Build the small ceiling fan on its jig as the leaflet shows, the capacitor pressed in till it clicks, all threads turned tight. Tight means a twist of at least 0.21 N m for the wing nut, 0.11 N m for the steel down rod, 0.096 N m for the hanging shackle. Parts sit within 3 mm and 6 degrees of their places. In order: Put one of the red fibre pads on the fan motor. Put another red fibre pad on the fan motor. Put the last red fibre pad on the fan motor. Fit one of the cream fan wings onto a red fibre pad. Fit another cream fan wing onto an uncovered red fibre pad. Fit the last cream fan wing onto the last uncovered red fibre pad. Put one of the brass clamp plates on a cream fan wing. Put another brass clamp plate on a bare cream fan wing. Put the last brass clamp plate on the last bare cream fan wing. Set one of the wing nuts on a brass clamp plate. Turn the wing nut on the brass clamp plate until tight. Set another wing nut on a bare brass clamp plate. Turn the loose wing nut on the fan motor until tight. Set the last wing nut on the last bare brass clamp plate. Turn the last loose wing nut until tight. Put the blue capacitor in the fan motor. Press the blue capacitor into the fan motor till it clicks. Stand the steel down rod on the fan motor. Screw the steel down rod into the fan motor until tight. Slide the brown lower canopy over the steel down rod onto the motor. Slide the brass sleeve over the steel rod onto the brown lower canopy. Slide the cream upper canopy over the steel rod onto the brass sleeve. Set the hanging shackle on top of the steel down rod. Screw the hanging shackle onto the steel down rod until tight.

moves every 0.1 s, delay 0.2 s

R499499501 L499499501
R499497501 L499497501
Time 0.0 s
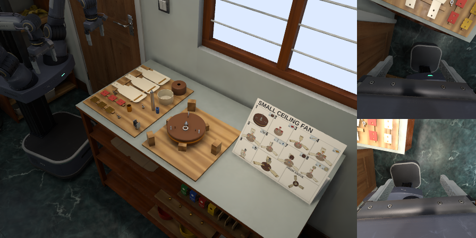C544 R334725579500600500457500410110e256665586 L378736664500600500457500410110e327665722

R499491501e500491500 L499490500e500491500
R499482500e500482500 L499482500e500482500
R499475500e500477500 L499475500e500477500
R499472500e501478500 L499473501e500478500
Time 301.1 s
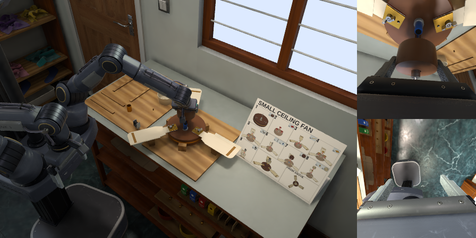C544 R413704401500600500460500408110e334645406 L508759531510583554402500519090e436668506

L499530501
L499526501
L499521500
L499514500
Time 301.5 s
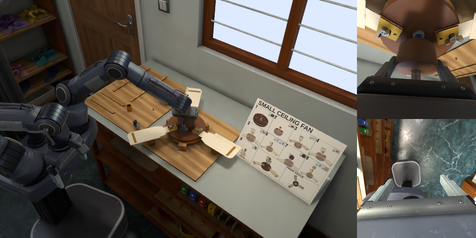C544 R413704401500600500460500408110e334645406 L508773531510583554402500519090e441674504

L499509500500500500520
hold
hold
hold
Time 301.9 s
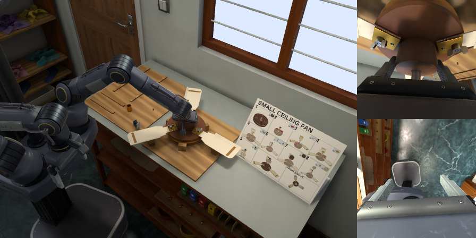C544 R413704401500600500460500408110e334645406 L508776531510583554402500519090e442677503

hold
hold
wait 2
L499492498
L498483496500500500460
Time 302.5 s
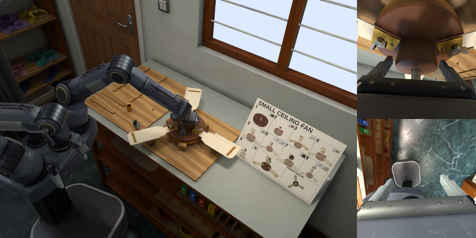C544 R413704401500600500460500408110e334645406 L508776531510583554402500519110e442676503

L498470494500500500460
L498460494500500500460
L498446494500499499460e482477504
L497440498500498500460e480476507
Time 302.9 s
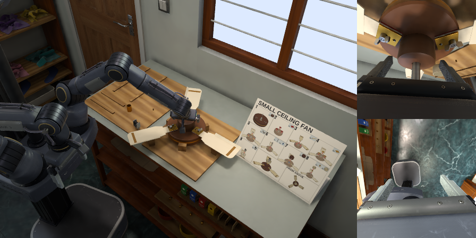C544 R413704401500600500460500408110e334645406 L508768529510583554402500519099e438671504

L491440509500495500466e481477512
L484451522500492500500
L475479536500489500500
L468507545500488500500
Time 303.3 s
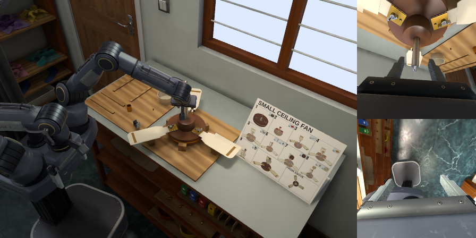C544 R413704401500600500460500408110e334645406 L504742532507584554401500512043e429660509

L462524549500486500500
L460528545500486500500
L457529542500485500500
L455529539500485500500
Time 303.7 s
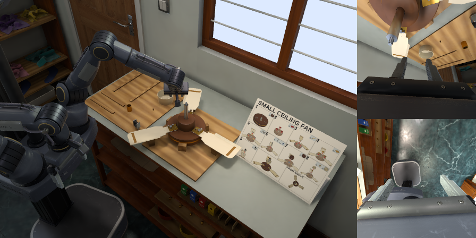C544 R413704401500600500460500408110e335645406 L490749550497584555400500493043e426656517

L452529535500485500500e502500506
L450529532500484500500
L448528528500485500500
L446528525500485500500
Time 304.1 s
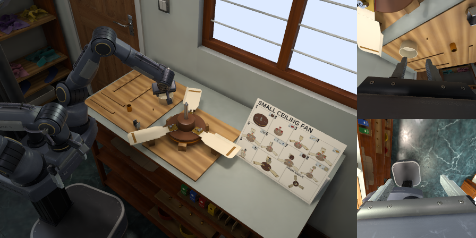C544 R413704401500600500460500408110e335645406 L473760564486584553403500474043e427656520

L443529521500486500500
L443528517500487500500
L447525513500490500500
L453522510499492500500
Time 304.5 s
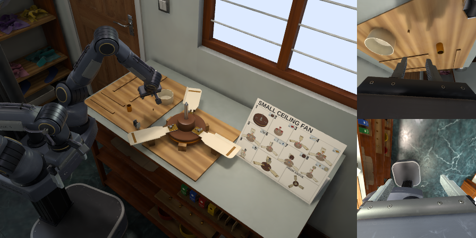C544 R413704401500600500460500408110e335645406 L448774575474584548412501453043e429658523

L461519507499494500500
L470515505500496500500
L480512503
L489510502500499500500
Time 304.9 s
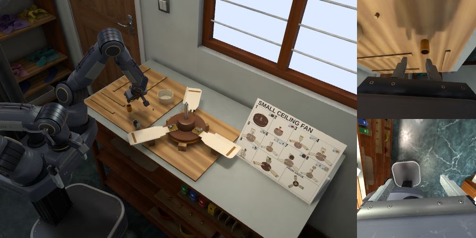C544 R413704401500600500460500408110e335645406 L432781578470584545417500445043e434661524

L495506501
hold
hold
hold
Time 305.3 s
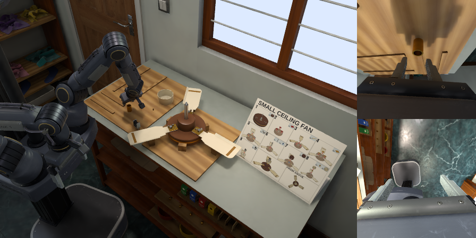C544 R413704401500600500460500408110e335645406 L428785579470584545417500444043e436664524

L500505499
L500511498500500501500
L500516498
L500518498
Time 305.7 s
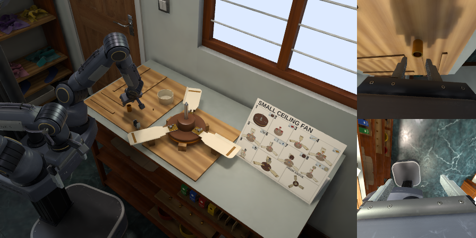C544 R413704401500600500460500408110e335645406 L428787578469584545417500444043e438666523

L499516499
L499510500500500500460
L499505500500500500460
L499502500500500499460
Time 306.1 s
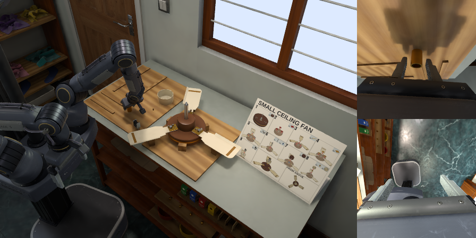C544 R413704401500600500460500408110e335645406 L429794578468583545417499444043e444672522

hold
L499500500500500500460
hold
hold
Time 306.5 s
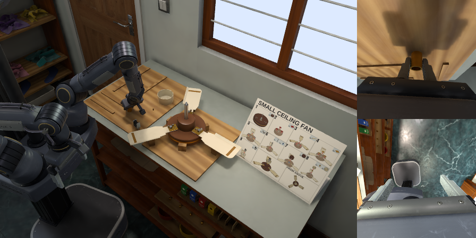C544 R413704401500600500460500408110e335645406 L429795578469584545417500444026e444673522

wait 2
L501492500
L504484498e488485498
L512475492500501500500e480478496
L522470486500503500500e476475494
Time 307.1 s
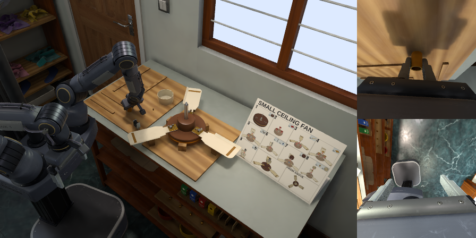C544 R413704401500600500460500408110e335645406 L429793578469583545417500444025e442670522

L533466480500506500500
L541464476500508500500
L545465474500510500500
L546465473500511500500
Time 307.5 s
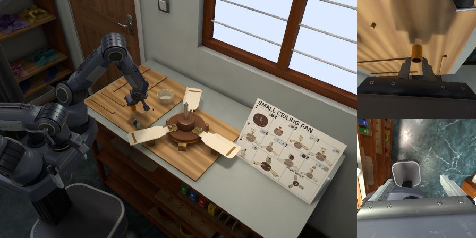C544 R413704401500600500460500408110e335645406 L440780571472584547414500449022e431659519

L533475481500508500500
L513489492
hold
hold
